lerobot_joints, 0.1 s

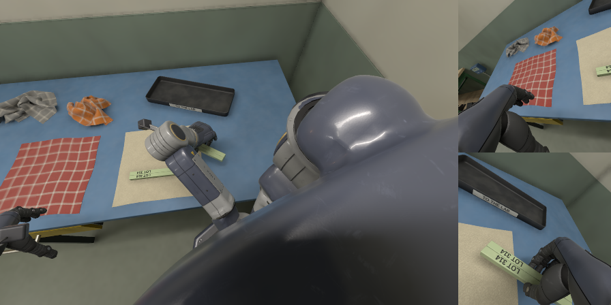R joints -86 27 66 114 -65 -103 58, 385 -160 930, 4 1 -100, 41 -91 1, 22, tips 14 24 125, 20 61 126, 4 61 125, -13 61 121, -27 87 110. L joints 85 41 -71 132 41 -97 19, 383 280 999, 0 0 -100, -100 0 0, 96, tips 15 12 123, 21 -106 124, 4 -106 125, -13 -107 122, -28 -104 102. Torso joints 610. Base. Head -40 62. Camera 81 -40 1452, 36 -30 -88, -64 -77 0
{"right_j1.pos": -86.2, "right_j2.pos": 27.4, "right_j3.pos": 66.4, "right_j4.pos": 114.3, "right_j5.pos": -65.4, "right_j6.pos": -103.3, "right_j7.pos": 57.8, "right_grip.pos": 23, "right_thumb_x.pos": 14.3, "right_thumb_y.pos": 24.2, "right_thumb_z.pos": 124.6, "right_index_x.pos": 20.4, "right_index_y.pos": 61.3, "right_index_z.pos": 126.3, "right_middle_x.pos": 3.9, "right_middle_y.pos": 61.4, "right_middle_z.pos": 125.3, "right_ring_x.pos": -12.8, "right_ring_y.pos": 60.8, "right_ring_z.pos": 121.3, "right_little_x.pos": -27.4, "right_little_y.pos": 87.2, "right_little_z.pos": 109.8, "left_j1.pos": 84.8, "left_j2.pos": 41.2, "left_j3.pos": -71.5, "left_j4.pos": 132.0, "left_j5.pos": 41.0, "left_j6.pos": -96.8, "left_j7.pos": 19.2, "left_grip.pos": 100, "left_thumb_x.pos": 15.0, "left_thumb_y.pos": 12.0, "left_thumb_z.pos": 123.1, "left_index_x.pos": 21.1, "left_index_y.pos": -105.7, "left_index_z.pos": 124.2, "left_middle_x.pos": 4.0, "left_middle_y.pos": -106.2, "left_middle_z.pos": 125.3, "left_ring_x.pos": -12.5, "left_ring_y.pos": -106.9, "left_ring_z.pos": 121.5, "left_little_x.pos": -28.2, "left_little_y.pos": -104.4, "left_little_z.pos": 102.2, "t1.pos": 610.4, "forward.pos": 0.0, "left.pos": 0.0, "turn_left.pos": 0.0, "pan.pos": -40.0, "tilt.pos": 62.0}

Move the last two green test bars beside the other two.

{"right_j1.pos": -88.0, "right_j2.pos": 27.6, "right_j3.pos": 63.8, "right_j4.pos": 112.2, "right_j5.pos": -63.2, "right_j6.pos": -101.8, "right_j7.pos": 56.2, "right_grip.pos": 8, "right_thumb_x.pos": 16.0, "right_thumb_y.pos": 54.2, "right_thumb_z.pos": 114.6, "right_index_x.pos": 19.5, "right_index_y.pos": 41.9, "right_index_z.pos": 118.4, "right_middle_x.pos": 4.3, "right_middle_y.pos": 54.8, "right_middle_z.pos": 122.8, "right_ring_x.pos": -11.7, "right_ring_y.pos": 56.1, "right_ring_z.pos": 119.8, "right_little_x.pos": -27.1, "right_little_y.pos": 88.8, "right_little_z.pos": 109.7, "left_j1.pos": 84.8, "left_j2.pos": 41.2, "left_j3.pos": -71.5, "left_j4.pos": 132.0, "left_j5.pos": 41.0, "left_j6.pos": -96.8, "left_j7.pos": 19.2, "left_grip.pos": 100, "left_thumb_x.pos": 15.0, "left_thumb_y.pos": 12.0, "left_thumb_z.pos": 123.1, "left_index_x.pos": 21.1, "left_index_y.pos": -105.7, "left_index_z.pos": 124.2, "left_middle_x.pos": 4.0, "left_middle_y.pos": -106.2, "left_middle_z.pos": 125.3, "left_ring_x.pos": -12.5, "left_ring_y.pos": -106.9, "left_ring_z.pos": 121.5, "left_little_x.pos": -28.2, "left_little_y.pos": -104.4, "left_little_z.pos": 102.2, "t1.pos": 610.4, "forward.pos": -0.1, "left.pos": 0.2, "turn_left.pos": 0.0, "pan.pos": -40.0, "tilt.pos": 62.0}
